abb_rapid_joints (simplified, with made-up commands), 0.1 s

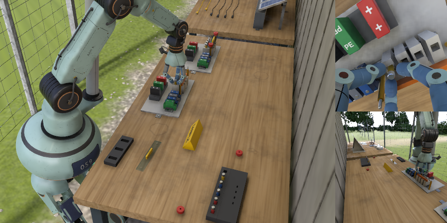R joints -73 27 99 -12 50 31, 136 486 72, 0 1 -100, 65 76 1, 18, tips 0 -17 146, 15 9 146, -14 8 146. Torso joints 228. Base. Camera 895 -664 935, -46 65 -60, 82 57 0
MoveAbsJ [-72.8,27.2,99.4,-11.8,50.3,30.6], v10, fine, tool0;
g_MoveTo 17.8;
Set_thumb [0.0,-16.9,145.9];
Set_index [14.9,8.6,146.2];
Set_middle [-14.4,8.2,146.0];
Set_torso [228.2];
Set_base [0.0,0.0,0.0];

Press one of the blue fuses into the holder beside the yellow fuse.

MoveAbsJ [-72.9,26.7,99.2,-11.7,51.1,30.5], v20, fine, tool0;
g_MoveTo 19.2;
Set_thumb [0.0,-17.5,146.9];
Set_index [15.2,8.9,146.1];
Set_middle [-15.4,9.3,146.1];
Set_base [0.0,0.1,0.0];
